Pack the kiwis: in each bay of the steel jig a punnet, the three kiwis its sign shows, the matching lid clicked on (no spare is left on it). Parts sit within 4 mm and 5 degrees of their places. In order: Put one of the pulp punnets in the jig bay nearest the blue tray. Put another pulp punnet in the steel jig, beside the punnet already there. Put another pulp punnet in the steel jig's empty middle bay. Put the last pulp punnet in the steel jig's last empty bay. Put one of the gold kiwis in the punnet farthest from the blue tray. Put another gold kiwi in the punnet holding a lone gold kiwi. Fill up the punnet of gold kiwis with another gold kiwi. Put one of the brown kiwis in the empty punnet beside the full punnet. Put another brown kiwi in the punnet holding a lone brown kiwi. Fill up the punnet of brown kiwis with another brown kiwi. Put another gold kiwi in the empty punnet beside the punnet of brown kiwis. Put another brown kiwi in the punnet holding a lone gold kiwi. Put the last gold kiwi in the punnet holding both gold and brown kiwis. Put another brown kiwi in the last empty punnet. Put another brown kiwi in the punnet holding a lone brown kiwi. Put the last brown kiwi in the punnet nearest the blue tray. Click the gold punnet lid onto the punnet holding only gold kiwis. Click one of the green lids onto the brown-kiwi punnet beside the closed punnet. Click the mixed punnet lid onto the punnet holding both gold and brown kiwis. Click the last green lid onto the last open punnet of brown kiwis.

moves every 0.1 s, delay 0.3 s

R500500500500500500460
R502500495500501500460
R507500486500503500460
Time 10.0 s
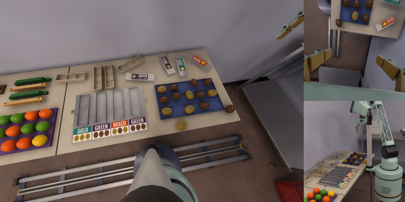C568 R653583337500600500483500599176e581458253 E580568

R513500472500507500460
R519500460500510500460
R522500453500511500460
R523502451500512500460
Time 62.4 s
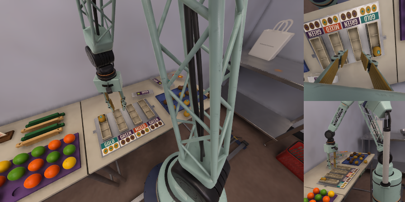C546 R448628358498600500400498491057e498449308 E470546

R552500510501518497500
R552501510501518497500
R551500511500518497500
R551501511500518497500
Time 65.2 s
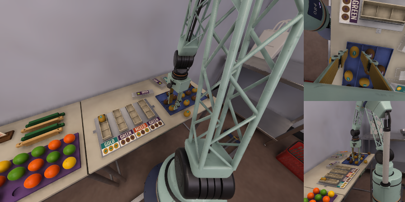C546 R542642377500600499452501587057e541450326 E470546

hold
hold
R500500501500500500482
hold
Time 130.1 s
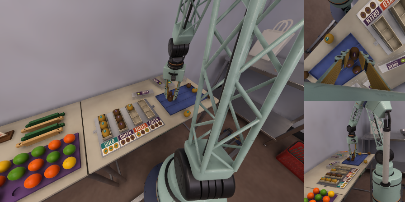C546 R537629386503600501407502535041e537447318 E470546

R449501484498482503500
R448500483498481503500
R448500483498481503500
R448501483498481503500
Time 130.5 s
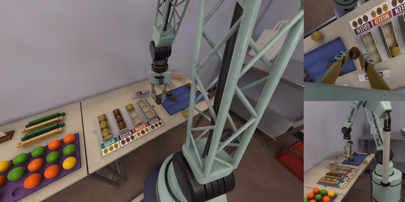C546 R511629378503600502400503505041e527446314 E470546

R448503483498482504500
R450506483498482503500
R455511485499484503500
R463517488499487503500
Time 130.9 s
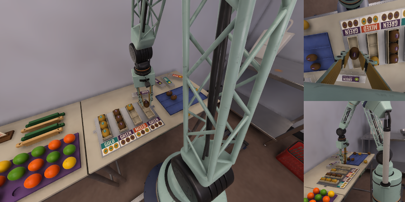C546 R489629371503600501403503476041e516447311 E470546

R478517493498492503500
R490514497
R498508500
R499504501
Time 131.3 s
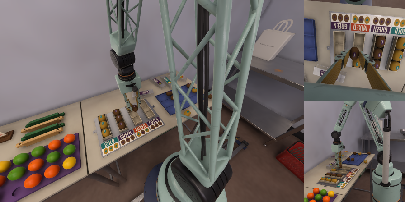C546 R469634364502600501412503454041e505449313 E470546

R500502500
hold
hold
hold
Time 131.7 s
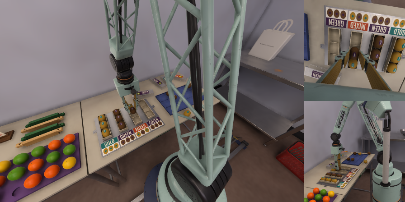C546 R467638364500600500413500451041e502451316 E470546

R499505501500499500500
R499510501
R499513501500499500500
R500511499
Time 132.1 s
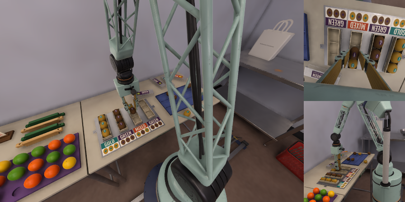C546 R467638364500600500413500451041e502451317 E470546

R500509499
R501505500500500500516
R501502500
hold
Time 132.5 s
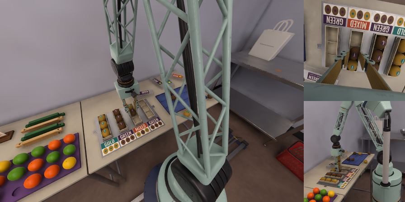C546 R466644364500600500413500450041e499454321 E470546

hold
hold
hold
hold
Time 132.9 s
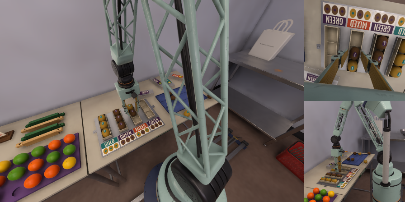C546 R467645364500600500413500450057e498454322 E470546

hold
hold
hold
R500490500
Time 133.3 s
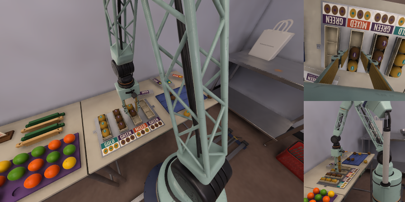C546 R467644364500600500413500450057e498454322 E470546

R502479501501501500500
R512469506501504500500
R524467512500508500500
R537474518499512500500
R545485523500515500500
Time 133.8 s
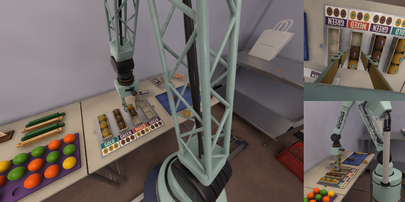C546 R468638364500600501413500451057e501452318 E470546

R549495526500516499500
R550498524500516498500
R550500525500517498500
R551500525501517497500
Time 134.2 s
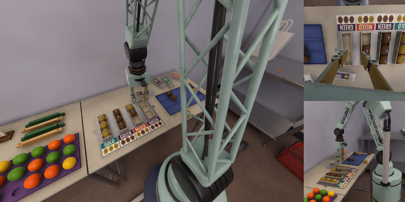C546 R484628372498600500405498469057e515447312 E470546

R551501525501516497500
R550501525501516497500
R551501525501517497500
R551501524501517496500
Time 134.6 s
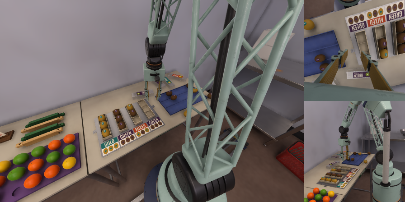C546 R503628382497600499401497490057e525447317 E470546

R551501525501516496500
R550501525501516497500
R551501525501517497500
R551500525501517497500
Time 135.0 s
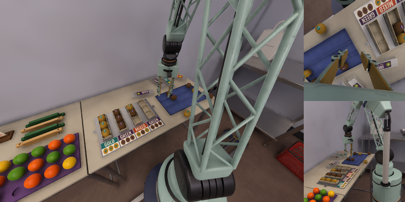C546 R528628394497600500402498518057e535449323 E470546

R551500525501516497500
R551501524500516497500
R551501525500517497500
R551502525501517497500
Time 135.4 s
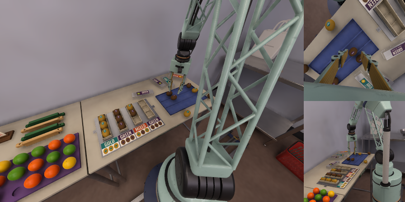C546 R549628405498600500409498542057e544451330 E470546

R550501525501516497500
R551501525501516497500
R551502525501517498500
R550505524501516498500
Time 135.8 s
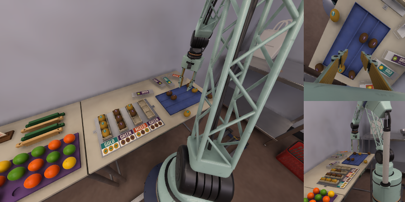C546 R571628415498600499423499563057e555455337 E470546

R545509522501514498500
R537513518501512498500
R524515511501508497500
R512513506501504497500
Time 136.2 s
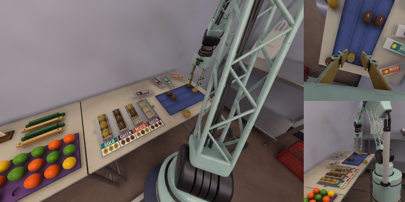C546 R593629426498600499440499580057e566461345 E470546

R504509502
R502504501
hold
R500501500
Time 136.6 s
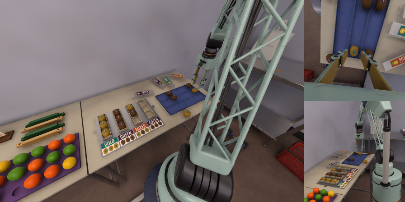C546 R602634430499600499449500586057e573467352 E470546

hold
hold
R500505499500502500500
R499512498500504500500
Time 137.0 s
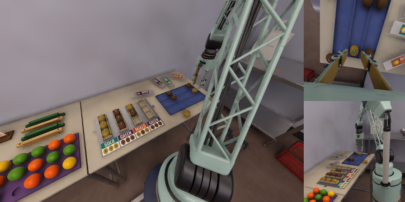C546 R602635430500600500449500586057e573467352 E470546

R499520499
R499523500
R500519500
R500511500
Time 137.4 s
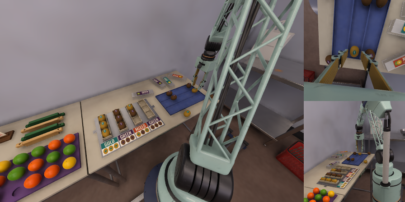C546 R602639430500600500452500588057e573468353 E470546

hold
hold
R500500500
R500500500500500500482
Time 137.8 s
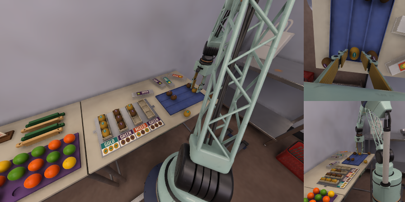C546 R601646430500600500452500588057e575471358 E470546

hold
hold
hold
hold
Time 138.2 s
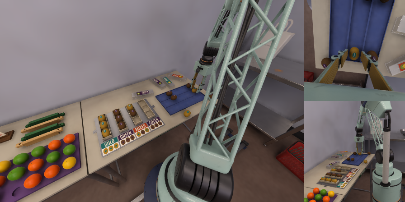C546 R601646430500600500452500588055e575471358 E470546

hold
R500501500500500500497
R500501500500500500497
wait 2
R501490500
R499479499
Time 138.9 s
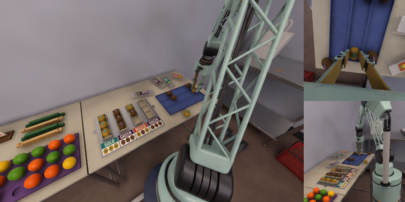C546 R601646430500600500452500588041e575471358 E470546

R491467494500497500500
R481463489500493500500
R468471480500489500500
R458486473499485501500
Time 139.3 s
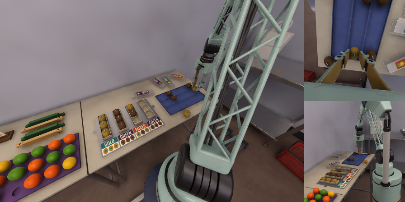C546 R601640429500600500451500587041e574469355 E470546

R453496471499483501500
R452499470499483501500
R452500470499483501500
R453500470498483501500
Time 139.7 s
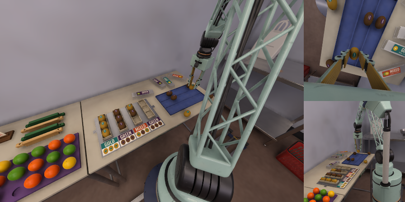C546 R586630420501600501436500577041e564460343 E470546

R453500469498483501500
R452500470499484502500
R452500470498484502500
R453500470498483502500
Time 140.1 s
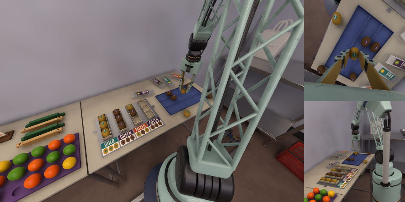C546 R565629407502600501418501557041e553454334 E470546

R453501470498483502500
R453500470499483502500
R452501471499483503500
R452500470498483503500
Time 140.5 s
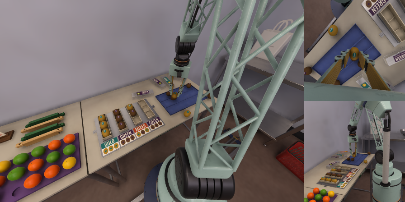C546 R547629395502600501407502538041e543449325 E470546

R453500470498483502500
R452501470498483502500
R452501470498483503500
R453501470498483503500
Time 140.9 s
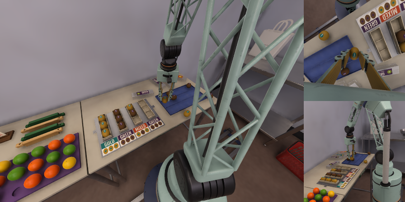C546 R523629381502600501401502510041e533446316 E470546

R454500470498483503500
R454500470498484503500
R454502471498484503500
R455504472498484503500
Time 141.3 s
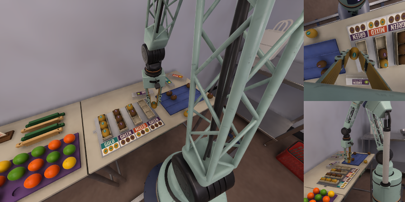C546 R505629369503600502401503487041e524445309 E470546

R458510474497485503500
R465515477497487503500
R476517485498492503500
R489515493498496503500
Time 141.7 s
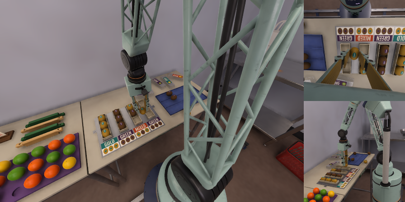C546 R483630355503600502408503461041e516445303 E470546

R497510498
R499506500
hold
hold
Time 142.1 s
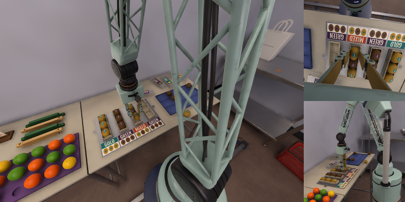C546 R475637350501600501413502451041e507447307 E470546

hold
R499505500
R499510499
R499513500500499500500
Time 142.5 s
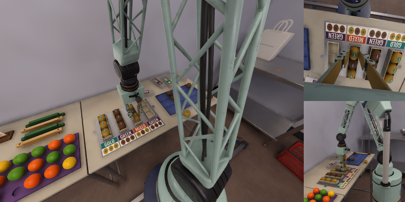C546 R474638350500600500413500451041e507448309 E470546

R500512500
R500509500
R501505499500500500516
R501502499
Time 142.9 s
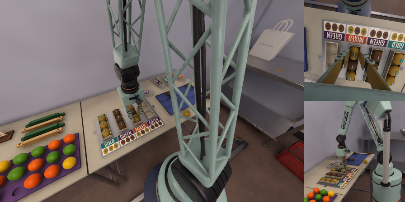C546 R474642350500600500413500450041e504449312 E470546

hold
hold
hold
hold
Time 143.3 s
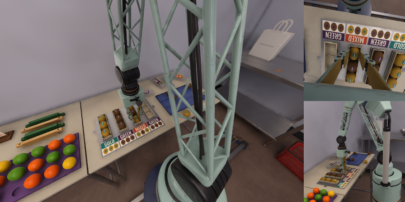C546 R474645350500600500413500450043e502451315 E470546

hold
hold
R500491500
R501481502500501500491
R507471507500505500500
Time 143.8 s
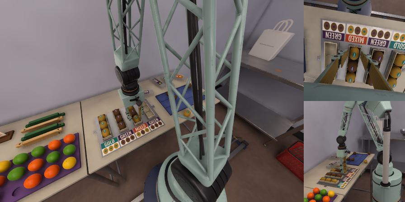C546 R474645350500600500413500450057e502451315 E470546

R514468515500510500500
R521475522500514500500
R525486526500516500500
R526493528500517499500
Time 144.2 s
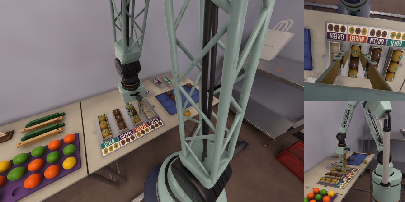C546 R476635352500600500411500455048e508447308 E470546

R527495527500518498500
R527498528501518498500
R527500529501518498500
R527500527501518498500
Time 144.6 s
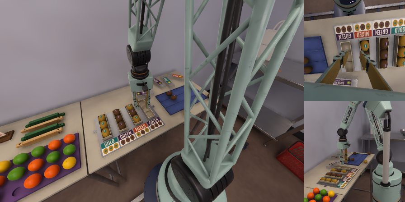C546 R485629362498600499403498474048e518445306 E470546

R527501528501518498500
R527501527501517498500
R527501528501517498500
R527501528501518498500
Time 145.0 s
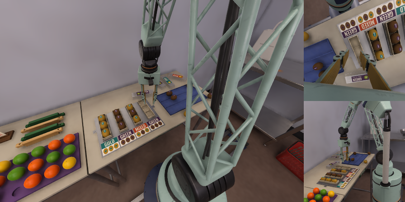C546 R499628375498600499400498505048e523446312 E470546

R527500528501518498500
R527500528501518498500
R527501528502518498500
R527501527501517498500
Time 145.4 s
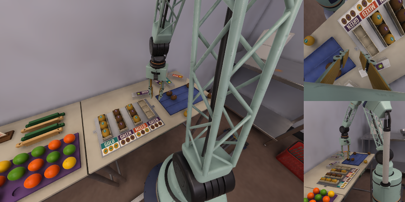C546 R510628387498600499405499532048e527448320 E470546

R527500528501517498500
R527501528501518498500
R527502527501518498500
R527503528501518498500
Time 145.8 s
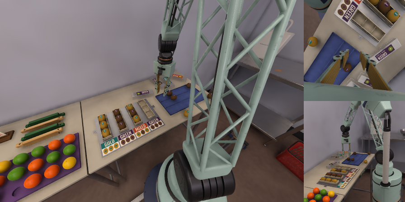C546 R522628399498600499417499555048e532450327 E470546

R527505527501517498500
R524509525501516498500
R520511521501513499500
R513513514502508499500
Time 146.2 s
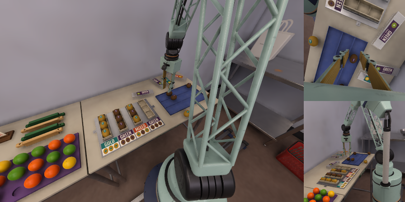C546 R533629411499600499435500576048e537454335 E470546

R507512506502504499500
R502507502501502498500
R502503501
R500501500
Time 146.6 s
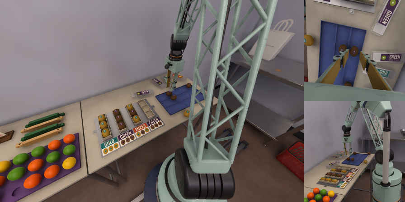C546 R540634419499600499448500586048e541458343 E470546

hold
hold
R501506499500502500500
R501513499500503500500
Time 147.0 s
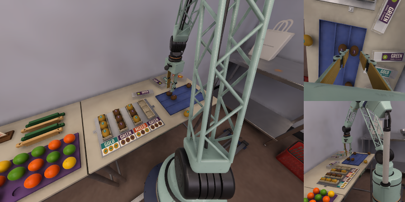C546 R541635419500600500449500586048e541459345 E470546

R501520500
R500522500500501500500
R500518500
R500511499
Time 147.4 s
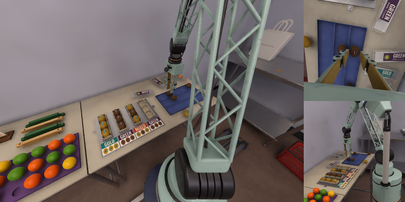C546 R541639419500600500452500587048e541460347 E470546

R500505499501500500500
hold
hold
R500500500500500500491
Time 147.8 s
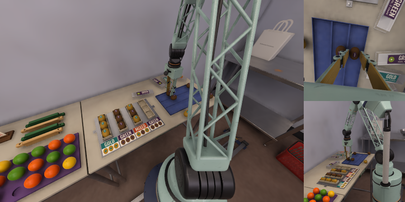C546 R541646419500600500452501588048e541463353 E470546

R500500500
hold
hold
hold
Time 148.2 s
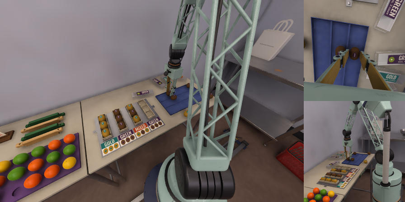C546 R541646419500600500452500588046e541463353 E470546

R500500500500500500496
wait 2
R500490500
R499479500500499500500
R495469497500496500500
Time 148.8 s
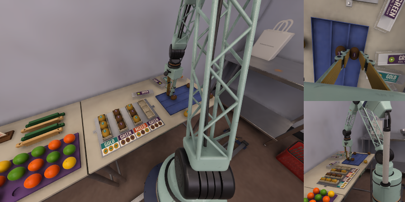C546 R541646419500600500452500588041e541463353 E470546

R489467495500492500500
R483474491499487500500
R478486490499484500500
R476495489499482501500
